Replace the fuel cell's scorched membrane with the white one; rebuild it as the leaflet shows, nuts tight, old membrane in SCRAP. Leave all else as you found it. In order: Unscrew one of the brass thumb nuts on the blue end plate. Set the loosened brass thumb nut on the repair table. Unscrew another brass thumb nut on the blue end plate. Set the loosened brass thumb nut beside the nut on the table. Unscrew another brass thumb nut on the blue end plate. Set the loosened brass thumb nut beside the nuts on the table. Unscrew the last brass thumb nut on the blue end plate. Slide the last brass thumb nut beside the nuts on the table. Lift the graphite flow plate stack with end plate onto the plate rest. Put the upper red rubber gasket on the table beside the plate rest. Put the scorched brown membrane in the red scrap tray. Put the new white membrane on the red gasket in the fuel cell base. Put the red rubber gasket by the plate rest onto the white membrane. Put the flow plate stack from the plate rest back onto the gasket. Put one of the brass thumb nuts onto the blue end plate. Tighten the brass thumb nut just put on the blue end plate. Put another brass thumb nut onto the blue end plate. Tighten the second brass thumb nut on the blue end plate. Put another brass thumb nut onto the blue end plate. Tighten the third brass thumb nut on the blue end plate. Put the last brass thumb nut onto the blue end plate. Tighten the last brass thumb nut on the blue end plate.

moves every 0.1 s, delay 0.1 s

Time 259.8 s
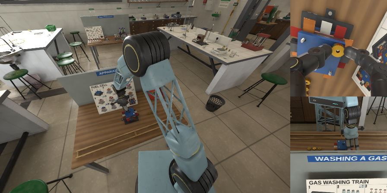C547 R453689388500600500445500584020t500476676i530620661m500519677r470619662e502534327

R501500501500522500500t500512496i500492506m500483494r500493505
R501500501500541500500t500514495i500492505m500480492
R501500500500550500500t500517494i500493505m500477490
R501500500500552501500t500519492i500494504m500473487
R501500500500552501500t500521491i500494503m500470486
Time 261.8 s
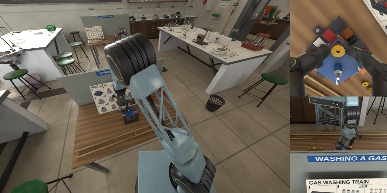C547 R454689388500600501536499593029t500472676i530611667m500525678r470610669e491535318

R500499500500449500500t500502500i500511491m500499500r500512490
R500500501500449500500t500505500m500496500
R500500500500453500500
R500500500500471500500t500505500m500496500
R500499500500494500500t500503499i500502498m500496499
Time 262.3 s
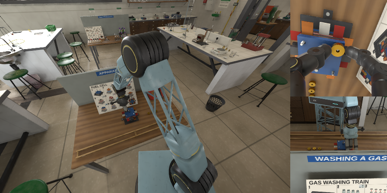C547 R453689388500600501449499586023t500475676i530622660m500522678r470624657e501534326

R500500500500521500500t500513495i500499500m500481493r500497502
R500500500499542500500t500522490i500496503m500469484r500493506
R500500500499551501500i500493505m500470485r500492507
R500500500500552500500t500522491i500494504m500470486r500492506
R501501500500551500500t500520492i500497502m500476490r500492506
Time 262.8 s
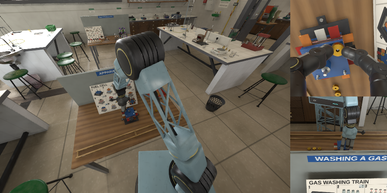C547 R453688388499600500503500600007t500482673i530612668m500513674r470618663e497534323

R500504498500551500500t500511496r500493505
R500504498500552500500t500510496i500502499m500480491r500492505
R499504499499552500500t500507498i500504497m500484494r500492505
R499504499499551500500t500505499i500505496m500488495r500497502
R499504499500551500500t500496501i500507495m500499499r500508495e474509483
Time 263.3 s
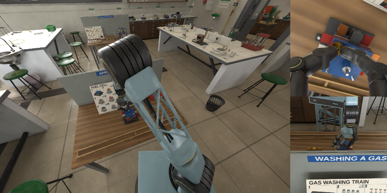C547 R454688388499600500584501555003t500486672i530608670m500512675r470606671e488535316

R498505499500540499500t500488503i500514489m500510503r500515489e478509486
R498505500500519499500t500486503m500513503r500516487e488506494
R499505500500493500500t500483505i500509493m500514504r500509493
R500504500500468500500t500485503i500505495m500514503r500506495
R501500500500453499500t500492502m500505501
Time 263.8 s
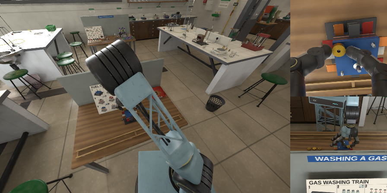C547 R454689388500600500597500525028t500473676i530623658m500525678r470623659e482537311

R501499500500449500500t500499500i500502498m500499500
R499499499500449500500t500502500i500503497
R500500500500449500500i500503497
R500500500500449500500t500502500i500505496
R500500500500449500500
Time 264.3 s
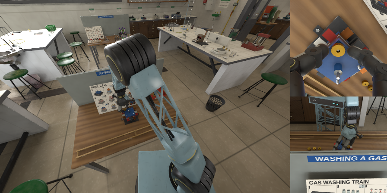C547 R454689388500600500536500593032t500470676i530620661m500526678r470624657e491535319

R500499500500449500500t500503500i500504496m500498500
R500499500500449500500t500506500m500495500
R500499500500452500500i500502498m500495500
R500500500500471501500t500502499m500499499
R500500500500494501500t500509497i500502498m500487496r500498501
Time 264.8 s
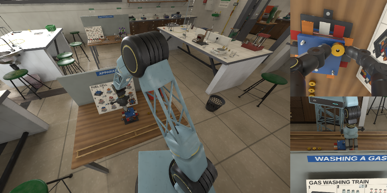C547 R453689388500600500449500586024t500475677i530621661m500522678r470624657e501534326

R500500500500521500500t500517493i500498501m500476490r500495505
R501500500499542500500t500525489i500494504m500465483r500493506
R500500500499551500500t500527488i500494505m500464481r500492506
R501501500500552500500t500522491i500495503m500470485r500492506
R501504498500552500500t500512496i500497502m500477489r500492506
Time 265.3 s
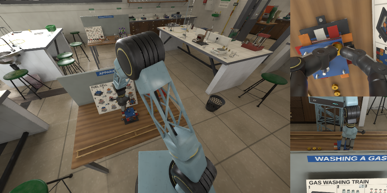C547 R453688388500600500503500600003t500486672i530611668m500512675r470616664e497534323

R501504498500552500500t500507498i500497502m500484493r500492505
R500504498499552500500t500502500m500491497r500492505
R500505498499552500500t500500501i500503498m500495498r500492505e475507483
R499505498500552499500t500498501i500505497m500497499r500498501e474508483
R499505499500552499500t500493502i500510493m500504501r500508495e475509484
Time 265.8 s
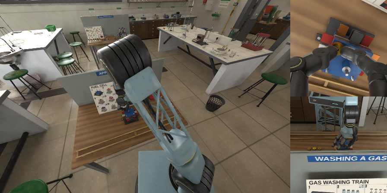C547 R454688388499600500583501555004t500486673i530606672m500513675r470605671e487535315

R500506499500541500500t500488503i500515488m500510502r500516489
R500505498500520500500t500486503m500512503r500516489
R500505499500493499500t500485503i500509493m500513503r500513490
R500502500500468499500t500489502i500508493m500508502
R500500500500453500500t500496501m500502501
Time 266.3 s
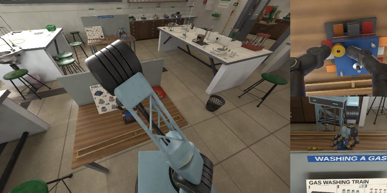C547 R454689388500600501597500525030t500473676i530618663m500526678r470623659e481537311

R500499500500449500500t500501500
R500499500500448500500t500502500i500505496m500498500
R500500499500449500500
R500500500500449500500i500505496
R500500500500449500500i500502498
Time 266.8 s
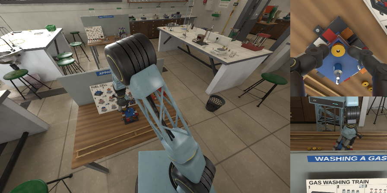C547 R454689388500600500536500593032t500471676i530623658m500526679r470625657e491535319

R500499500500449500500t500503500m500497500
R500499500500449500500t500506500m500494500
R500500500500453500500
R500500500500470500500t500501499m500498499
Rt500508497i500501499m500488495r500498502
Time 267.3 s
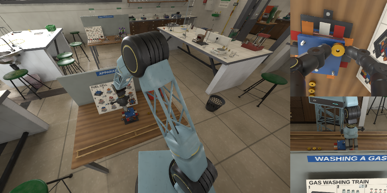C547 R453689388500600500449500586023t500475676i530622659m500521679r470625657e501534326

Rt500514495i500497503m500480492r500494505
Rt500520492i500493506m500471487r500492506
R500500500500504500500t500525489i500491507m500464481r500492506
R501501500500522500500t500523490i500491507m500468484r500492506
R501502500500541500500t500520492m500477490r500492505
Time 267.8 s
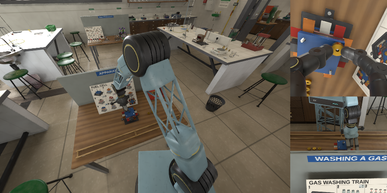C547 R453688388500600501450499587008t500482673i530615665m500513675r470616663e502534327

R502504499499551500500t500510496i500495503m500479490r500492505
R502504498499553500500t500506498i500496502m500485493r500492505
R501504498500553500500t500501500i500497502m500492497r500492505
R501505498500553500500t500499501i500494503m500496499r500492505
R500505498500553500500t500497502i500493504m500499500r500492504e475506483
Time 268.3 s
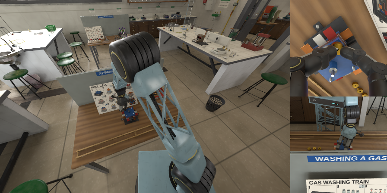C547 R453688388499600501539500592004t500486672i530608670m500513675r470605671e494534320

R500505498499553500500t500496502i500496502m500500501r500492504
R499505499499553500500t500495502i500503498m500501501r500498501
R500506498499553499500t500492503i500512492m500506502r500512493
R500505497500541499500t500489503i500519487m500511503r500520488
R499505498500520500500t500490502m500512503r500523484
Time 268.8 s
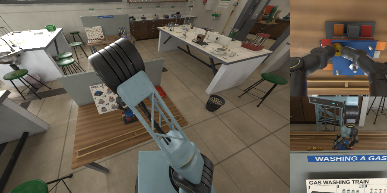C547 R454688388500600500598500522010t500482674i530609669m500515676r470604672e483537312

R501504500500493500500t500490502i500512490m500511502r500517487
R501501500500468500500t500495501i500505495r500510492
R500499499500454500500t500498500m500502500
R500499500500449500500i500505496m500499500
R500499500501448500500i500505496
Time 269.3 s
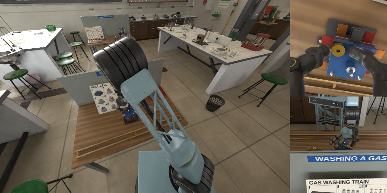C547 R454689388500600500581500558033t500471676i530620661m500528678r470625657e485536314

R500500500501449500500
R500500499500449500500
R500500500500449500500
R500499500500449500500t500502500m500498500
R499499500500449500500t500505500m500495500
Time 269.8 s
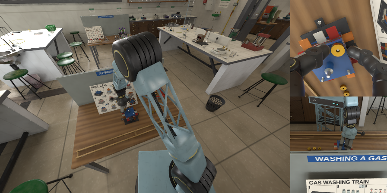C547 R454689388500600501498499600031t500472676i530625657m500526678r470625657e496534322

R499500500500453500500m500495500
R500500500500471500500t500505500m500495500
R501500500500490500500t500503499i500499501m500495498r500499501
Rt500512495i500496503m500481492r500494505
Rt500519492i500493506m500471486r500493506
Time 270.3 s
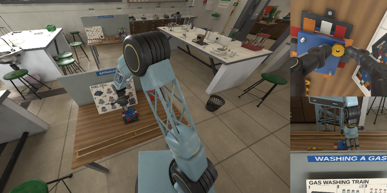C547 R453689388500600501445499584021t500476676i530625657m500520678r470625657e502534327

Rt500523490i500493506m500466483r500493506
R500500500500504500500t500526488i500492506m500463480r500492506
R501501500500521500500t500523490i500492506m500467483r500492506
R502504499499540500500t500515494i500492506m500472486r500492506
R501504498499550500500t500512495i500492505m500477489r500492505
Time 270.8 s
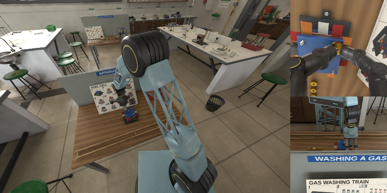C547 R453688388500600501457499590004t500485672i530614665m500512675r470614665e501534326

R501505498499553500500t500508497i500492505m500482492r500492505
R500505498500553500500t500504499i500493504m500488495r500492505e475504483
R500505498500553500500t500502500i500492504m500492497r500492505
R499505498500554500500t500500501i500493504m500495498r500493504
R500505498499554500500t500499501i500494503m500496499r500496502
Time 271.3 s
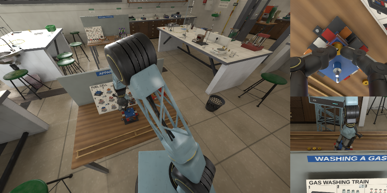C547 R454688389499600501556500583005t500485673i530602673m500513675r470602674e491534318

R500505498499553500500t500497501i500495502m500498499
R499505498500552499500t500496502i500497501m500500501r500499500
R499505498500541499500t500495502i500502499m500501501r500502499
R499505498500522500500t500492503i500514493m500506502r500512493
Rt500488503i500521488m500511502r500518489
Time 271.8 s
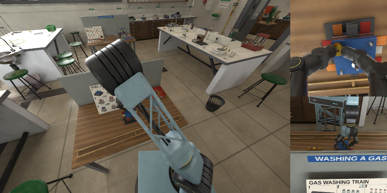C547 R454688389500600501599500513008t500483673i530598675m500514675r470599675e482537311

Rt500488502i500519487m500513503r500516489
Rt500490501i500512491m500515503r500515489
Rt500495501m500510502r500511491
Rt500498500i500505496m500503500
R500497500i500506495m500499500
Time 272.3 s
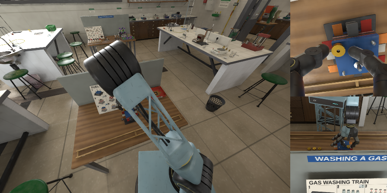C547 R454689388500600501599500511035t500471676i530617664m500529678r470623659e481538310

R500491500r500504497
R505487503500495500500i500505496m500499500
R513485508500486500500i500504496r500503497
R525486513500479500500
R536488517500477500500
